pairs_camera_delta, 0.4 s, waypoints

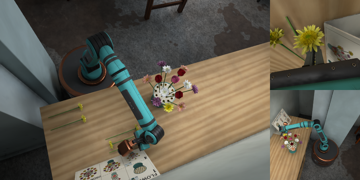R -9 333 1082, -50 45 74, 34 89 -31, 4. Base. Camera 1968, 11 -37 -92

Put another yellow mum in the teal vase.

position x=+12 y=-102 z=-93 rotation rx=+7.6 ry=+21.0 rz=-10.1 grip=+2 | base forward=+0 left=+0 turn_left=+0.0
